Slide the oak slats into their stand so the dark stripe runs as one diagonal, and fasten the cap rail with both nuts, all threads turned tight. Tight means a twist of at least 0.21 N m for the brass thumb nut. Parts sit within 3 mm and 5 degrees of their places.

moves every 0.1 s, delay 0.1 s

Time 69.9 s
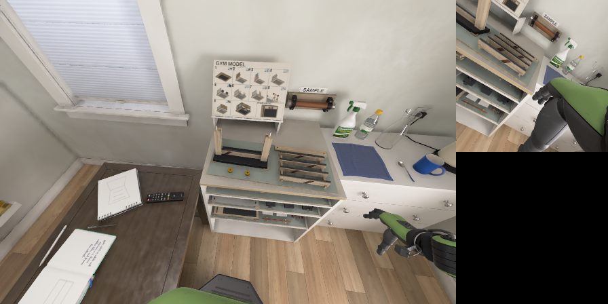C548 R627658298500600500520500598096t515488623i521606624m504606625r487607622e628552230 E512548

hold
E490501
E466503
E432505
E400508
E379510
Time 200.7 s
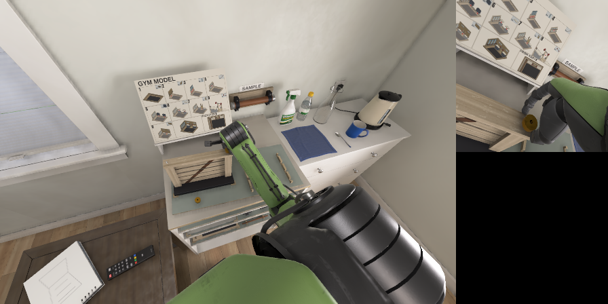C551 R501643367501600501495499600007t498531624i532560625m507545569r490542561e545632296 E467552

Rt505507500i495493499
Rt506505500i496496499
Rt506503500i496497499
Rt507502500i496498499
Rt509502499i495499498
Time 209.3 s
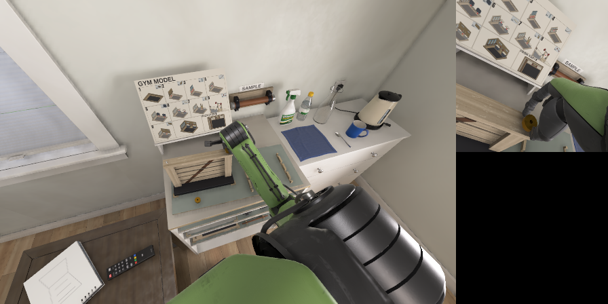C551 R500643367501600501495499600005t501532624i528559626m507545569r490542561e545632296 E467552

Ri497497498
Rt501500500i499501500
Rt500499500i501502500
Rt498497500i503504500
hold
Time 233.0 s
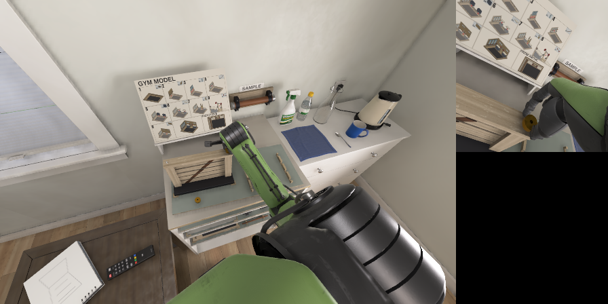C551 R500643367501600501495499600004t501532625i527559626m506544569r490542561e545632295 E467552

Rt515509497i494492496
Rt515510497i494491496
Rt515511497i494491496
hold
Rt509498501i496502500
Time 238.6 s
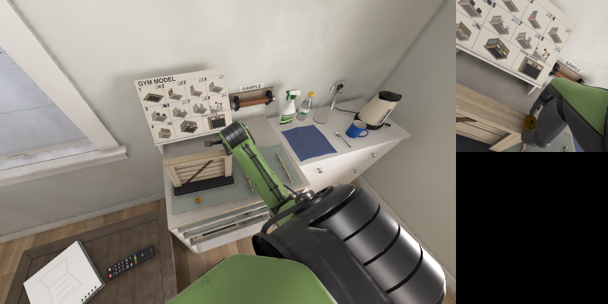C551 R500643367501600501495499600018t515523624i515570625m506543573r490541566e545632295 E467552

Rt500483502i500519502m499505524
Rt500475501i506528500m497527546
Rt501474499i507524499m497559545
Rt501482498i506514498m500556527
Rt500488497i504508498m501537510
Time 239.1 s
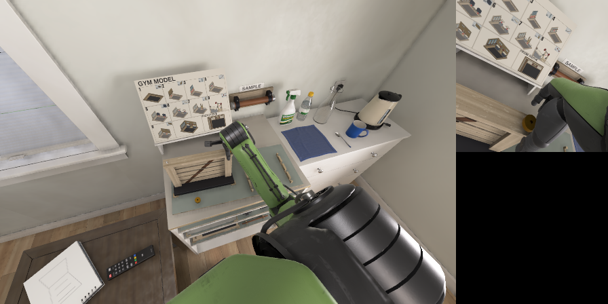C551 R500643367501600501495499600078t515496625i521600626m503580624r490540566e545632296 E467552

Rm503515499
Ri501503499
hold
hold
R500500500500498498500t500505501i500493501m500493500
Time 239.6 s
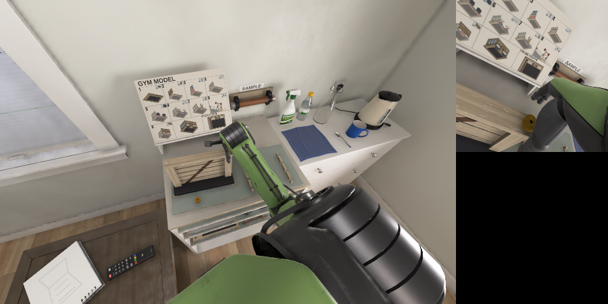C551 R500643367501600501495499600096t515488623i523606624m506606625r490540566e545632295 E467552

R500500500500495497500t500511501i500488501m500487500
R499500499500493495500t500514501i500488500m500487500
R499500499500492495500t500513500m500488500
R499500500500492495500t500511500i500492499m500489500
R499500500501491495500t500506500i500495500m500495500
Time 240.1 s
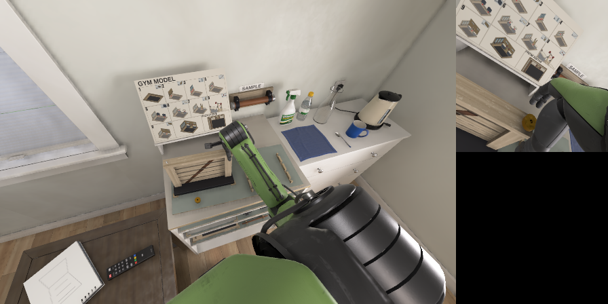C551 R501643367508600501485500599072t515504624i523592625m506590625r490540566e544632296 E467552

R499500499501491495500t500504500i500494500m500496500
R499500499501491495500t500508500m500497500r500500499
Rt500501500m500498500r500500499
R499500500501498499500r500499500
Rr500500501
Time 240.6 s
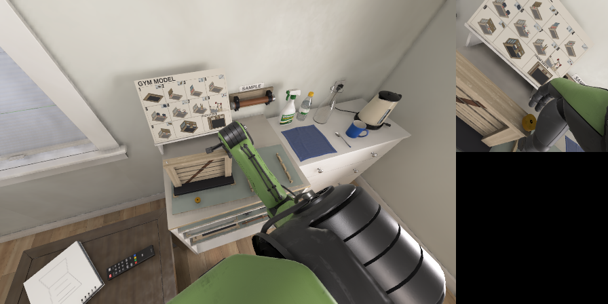C551 R500643367515599504472500596058t515512624i523585625m506584625r490540565e544632295 E467552

R500500500500500500500t500508500i500491500m500492500
Rt500512500i500488500m500488500
Ri500488500m500488500
Rt500503500i500499500m500499500r500500499
Rt501515497i500493499m500494498r500500497
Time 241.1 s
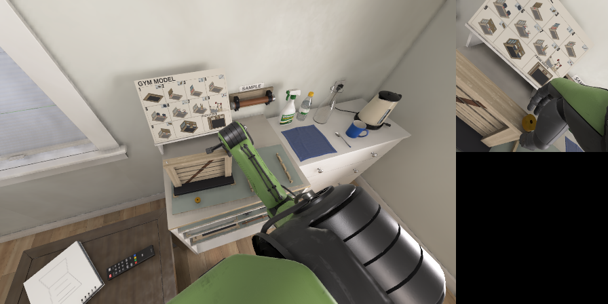C551 R500643367515599505472500596037t515521624i523573625m506572625r490540566e544632295 E467552

Rt500503500i500497500m500497500r500500499
Rt500508498i500495499m500494499
Rt501518494i499491498m500490497r500500498
Rt502522493i499488497m500488496r500500497
Rt503530488i499485496m499486495
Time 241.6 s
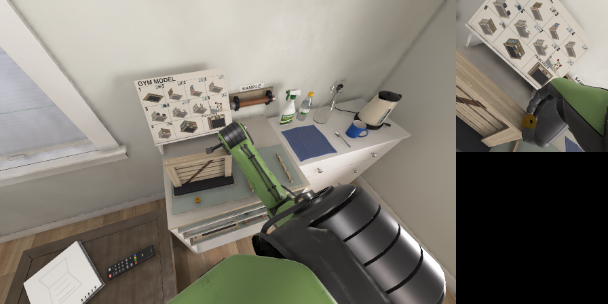C551 R501644367515599504472500596021t516529623i523566624m506566623r490540564e544632295 E467552

Rt503530488m499486495r500500497
Rt504532487i498486496m499485495r500500497
Rt504533486i498486496m500485494
Rr500501497
R500500501499503502500
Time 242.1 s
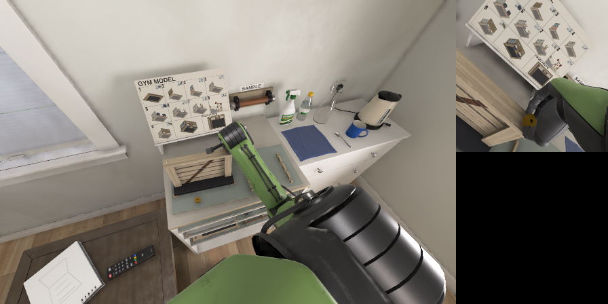C551 R500643367515599505472500596019t515530623i524564624m506564624r490540559e544632295 E467552

R500500501499509505500
R501500501498513507500i497486495r500501498
R501500501498514508500
R502500501499515509500
R503500501500515509500
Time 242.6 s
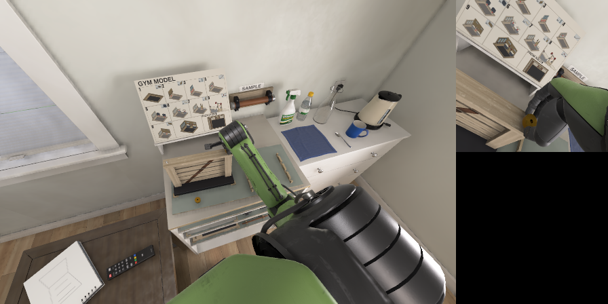C551 R500643367505600500489500599019t512530623i523563624m506565624r490542556e545632296 E467552

R503500501500515509500t509533485m499484493r500501500
R503500501500515510500
R503500500501515511500t512533485m499483493
R504500500502515511500
R505501500501512509500t505517495i499494498m500490497
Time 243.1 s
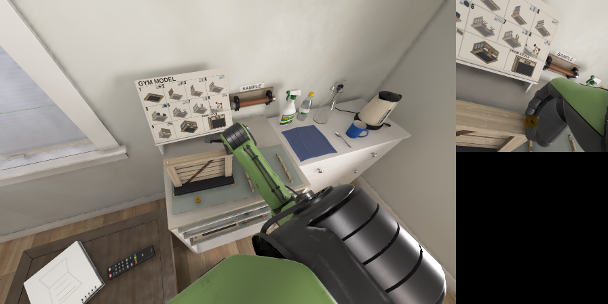C551 R500643367487599502515500599018t512531623i523562624m506566624r490543556e549632294 E467552

Rt497500500i500501500m500499500
Rt497498500i500502500m500501500
Rt498498500i500503500m499502500
Rt498497499i500503500m500503500
hold
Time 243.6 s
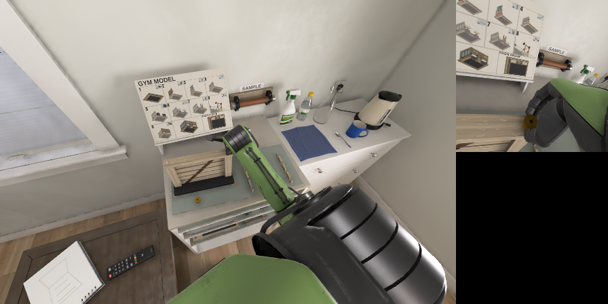C551 R501643367481598504523500597025t510527624i524565624m506568625r490543556e550632293 E467552

Ri500502500m500499500
Rt502498500m500499500r500499503
R499499500500497498500t504498501i500502500r500499505
R498499500499492493500i500502501m500501501r500499505
R498500501498487490500t503500501r500499505
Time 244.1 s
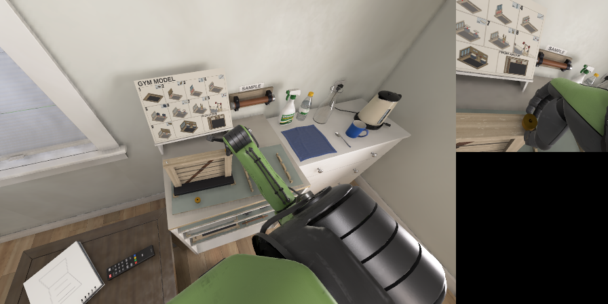C551 R501643367483599504520500598030t512524623i524568624m506568625r490542560e549632294 E467552

R497500501499486489500r500499505
R498500500499485490500r500499504
R498499500500486490500
R498499500500486491500t501500500
R498500500501486491500
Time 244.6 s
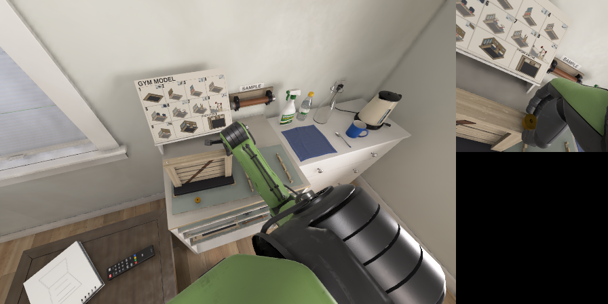C551 R501643367502600500495500600030t514524624i524569625m506569626r490541566e545632296 E467552

R498501499501485491500
R498500499502485492500
R498500499502489494500
R499500499501495497500
hold
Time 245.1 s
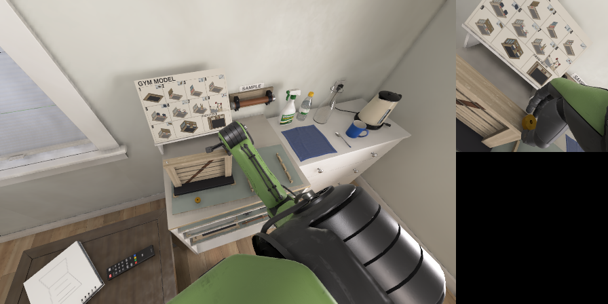C551 R500643367515599505472500596030t515524624i524569625m506569626r490541566e544632295 E467552

R500500500
Rt500504500i500495500m500494500
hold
Ri500495500m500494500
Rt500499500i500499499m500499499
Rt501513497i499492498m500493497r500500499
Rt503527491i498486496m499487494r500500497
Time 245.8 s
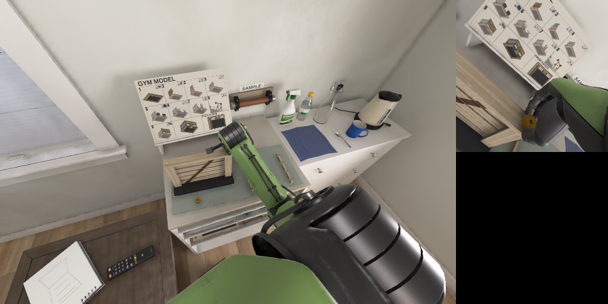C551 R500643367515599505472500596024t515527624i524566625m506564625r490541566e544632295 E467552

Rt504536484i497480493m499483492
Rr500500497
Rt504535485i497478492m499482492r500500497
hold
R500500500499503501500r500500497
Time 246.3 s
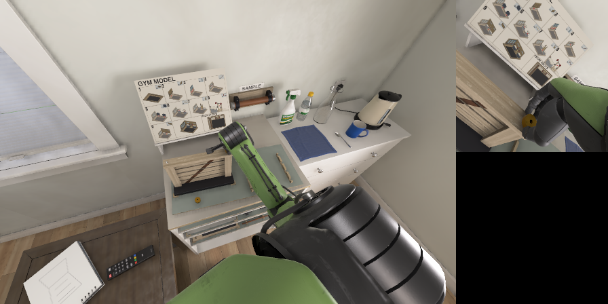C551 R501643367515599505472499596020t515529624i525566626m505562625r490541561e544632295 E467552

R500500500498508504500
R500500500498512507500t504535484m501484492r500501497
R501500500498514508500
R501499500499515509500
R501500500499515509500i496484494m499482492r500501498
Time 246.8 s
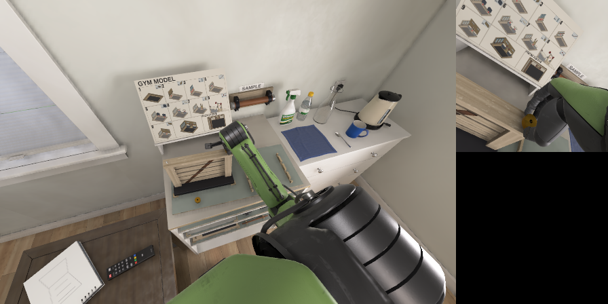C551 R501643367503600501492500600018t512529624i525561625m507563625r490542557e545632296 E467552

R501500500500515509500
R502500499500514510500t510535484r500501499
R502500499501515510500
R503500499501515511500
R503500499501512509500t514535485m498479491
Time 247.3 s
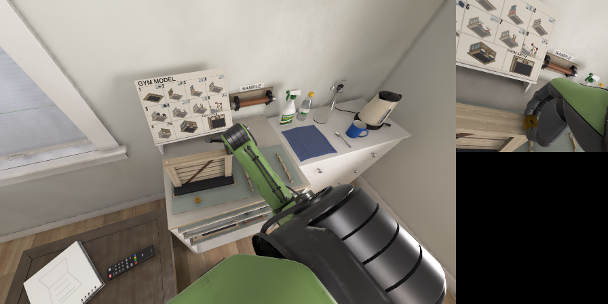C551 R501643367485599503518500598018t507530623i525561625m507565625r490543556e549632294 E467552

Rt516535484m498479490
hold
Rt517535484i495483493m497480491
hold
hold
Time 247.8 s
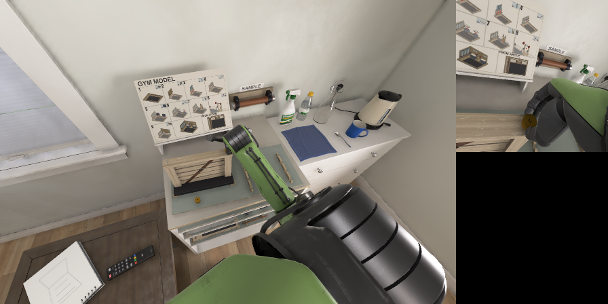C551 R501643367482598504523500597017t510530623i524563625m505562625r490543556e549632293 E467552

Rt513527490i497485494m501487494
Rt505510498i500495499m501496499
Rt500499500i501500500m501501500
Rt500498500i500502500m500502500
Rt500497500i500503500m500503500
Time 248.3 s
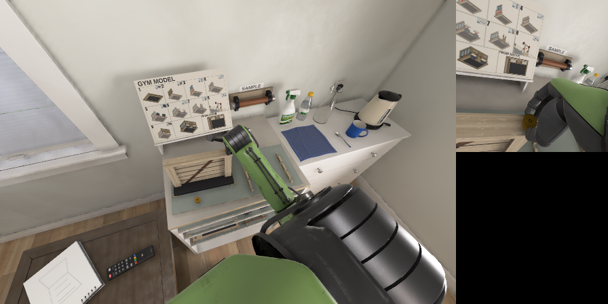C551 R501643367481598504523500597021t509528623i525565626m505564625r490543556e549632293 E467552

Rt501496500i500504500m500504500
Rt504494500i499506499m501507500r500498504
Rt504496501i499504500m502507500r500497506
Rt504498501i499502500m501503500r500497507
Rm500499500r500499506
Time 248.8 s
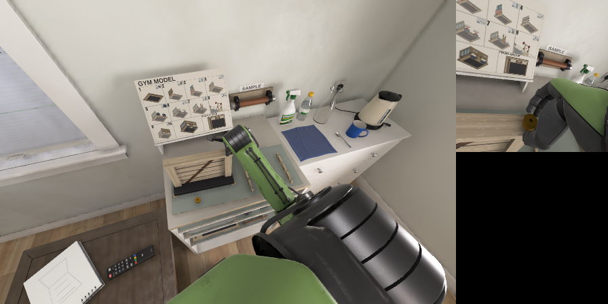C551 R501643367481598504523500597034t513522624i524571625m506572625r490540561e550632293 E467552

R500499500t502497500i500504500m500502500
R500493500500501500500i500504500r500501503
R499486500
R499483500500502500500
R500484500
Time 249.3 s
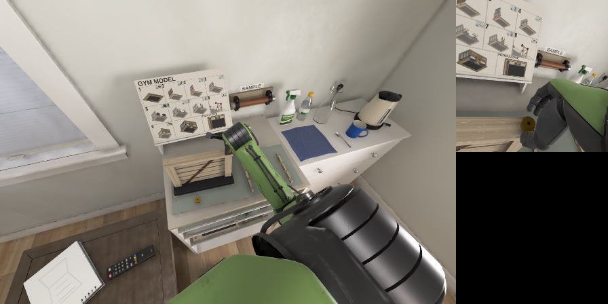C551 R501639367481598505525500597040t515520624i524574626m506574625r490540566e548631296 E467552

R500490500
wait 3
Rt500499500i500502500
Rt500492502i498509502m499492497
Rt500481501i496520501m499478480
Rt501475500i495525499m499471461
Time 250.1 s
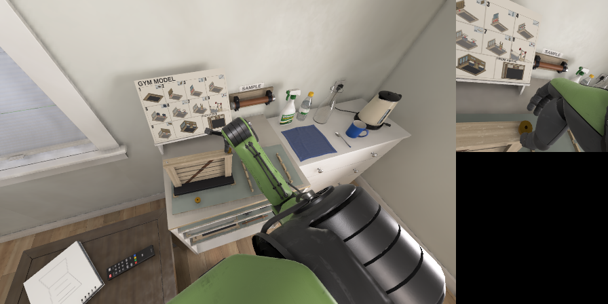C551 R501636367482598505526500597045t515515625i523580627m506569623r490540566e548631297 E467552

Rt500476497i494521496m500479456
Rt500485497i495512497m501492471
hold
Rm501500496
Rm500500498
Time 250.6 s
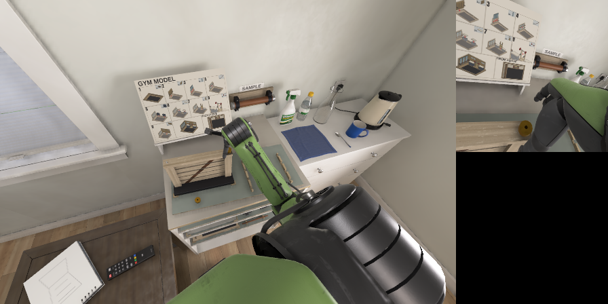C551 R501636367482598505526500597072t515488623i516606624m506544576r490540566e548631297 E467552

B500500505
B500500518
B500500537
R498500500 B500500553
B500500561
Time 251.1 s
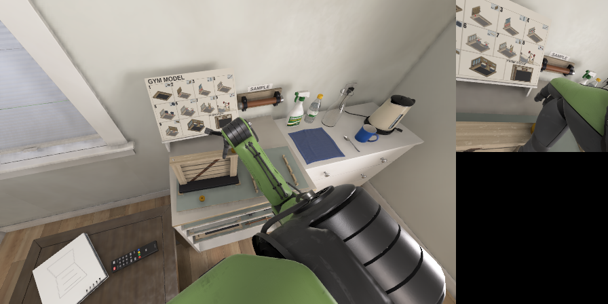C551 R501636367481598505526500597072t515488623i515606624m506544574r490540566e547631297 E467552

B500500561
B500500554
B500500539
B500500520
hold
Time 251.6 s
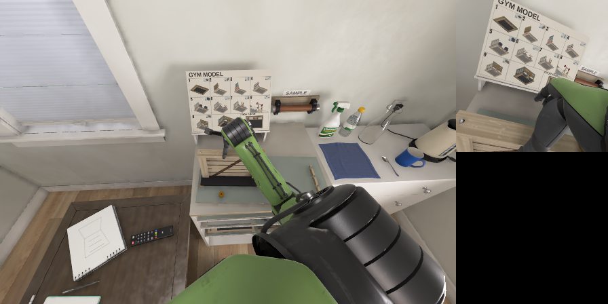C551 R501636367482598505526500597072t515488623i515606624m506544574r490540566e548631297 E467552

R502500500
hold
hold
hold
R499499490500497499500t500504501i500499500
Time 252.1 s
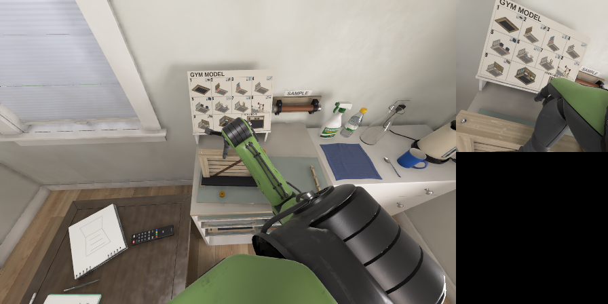C551 R501636367482598505526500597072t515488623i515606624m506544574r490540566e548631297 E467552

R498500479500493498500t500515502i499491502
R497502468500489497500t500517501i499489501
R496507461500486497500t500514501i500484501
R495516460500484497500t500511500i500488500
R494526464499483497500t500514500i500488500
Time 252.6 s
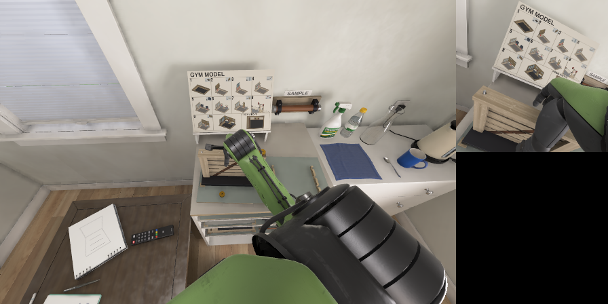C551 R500640351486599502506499600045t515506625i515588625m506544574r490540566e551635285 E467552

R493535471499483497500t500513500i500488500
R492542478499484497500t500500499i500496500
R492547484500485497500t501508499i501490499m500500499r500500499
R492549489500486497500t500501500i500497500m501500500r500499500
R492550493501487497500t500503500i500496500m501500500r500499500
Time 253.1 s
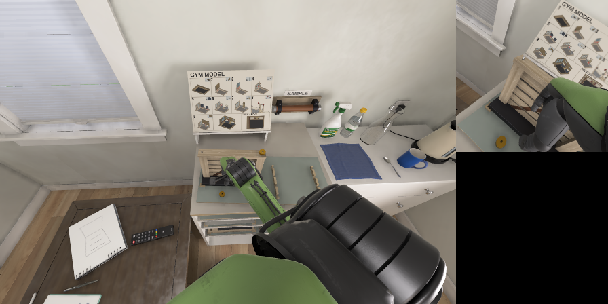C551 R497661340492600498477500597025t515519624i515575625m506544574r490540566e553638265 E467552

R492549496501488496500t500506499i500493499m500500499r500500499
R493546499501489496500t501519496i502480496m500500497r500500498
R494541500502491497500t500504500i500496500m499500500r500501500
R496532500502493498500t500494501i500507501r500500501
R498522500501495498500i499512502
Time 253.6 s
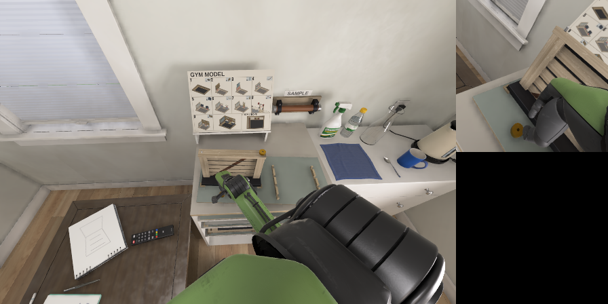C551 R494684339499600500460500592015t515526623i516568625m506544573r490540565e549638259 E467552

R499511500m500500501
hold
R500500500500500500500
hold
R500501500
R500509500
R500516500500499500500
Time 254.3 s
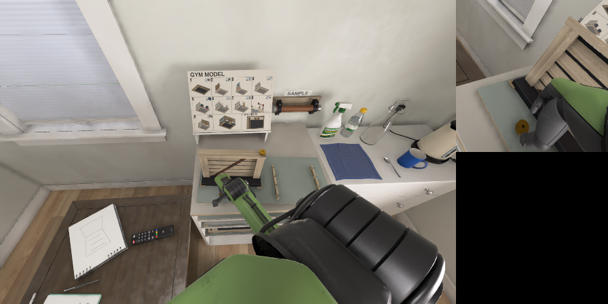C551 R493687339500600500458500591025t515519624i515574625m506544574r490540566e548638259 E467552

R500518499
R500515500
R500509500
hold
hold
